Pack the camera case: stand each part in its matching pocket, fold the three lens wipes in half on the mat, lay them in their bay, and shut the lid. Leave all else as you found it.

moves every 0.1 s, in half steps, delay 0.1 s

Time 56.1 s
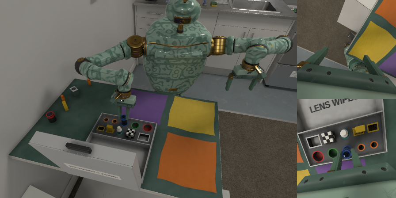C543 R466680401495597476403500523028e410640455 L610651426500600500400500495110e667610468

R499500501
R499502501
R499504501
R499504501
R500504500
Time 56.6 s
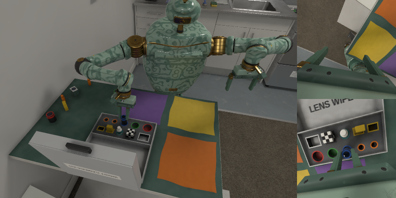C543 R466681401495597476403500523028e410640455 L610651426500600500400500495110e667610468

R500506500
R499508501
R499510501
R500510500
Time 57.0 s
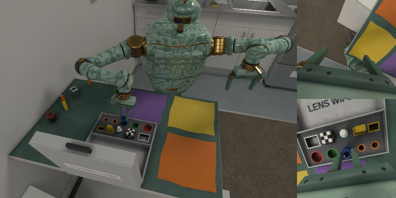C543 R466683401495597476403500523028e410640455 L610651426500600500400500495110e667610468

R500510500
R501510501
R500510503
R500508503
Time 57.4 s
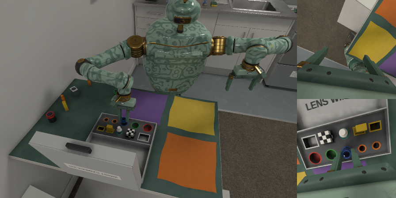C543 R466685401495597476403500523028e410641456 L610651426500600500400501495110e667610468

R499508501
R500508500
R500506500
hold
